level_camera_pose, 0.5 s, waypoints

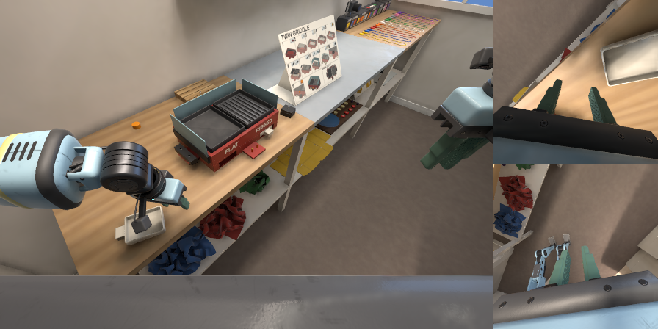R 327 255 221, 0 100 1, 100 0 0, 21. L -191 477 261, 11 98 19, -98 7 19, 48. Base. Head 0 50. Camera 548, 0 77 64, 100 0 0
R582564305500600501600500500021 L452619315511598519402507519048 B500500500 E500500

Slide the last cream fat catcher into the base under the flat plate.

L438620310519596519415506552048 B501500500
